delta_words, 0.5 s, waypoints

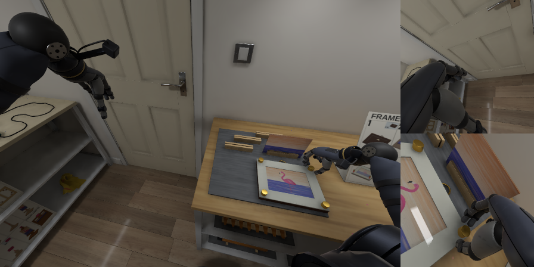R 483 540 386, 1 100 -1, -35 1 94, 31, tips 15 24 124, 24 70 125, 6 70 125, -10 41 64, -21 39 57. L -294 245 413, 0 100 0, 29 0 -96, 96, tips 15 12 123, 21 -106 124, 4 -106 125, -13 -107 122, -28 -104 102. Base. Camera 586, 0 66 75, 100 0 0

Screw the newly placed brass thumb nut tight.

R down 1 ccw 58 open 1t499499500i500500500m500500500r500500502l500500502 L right 0 B500500500
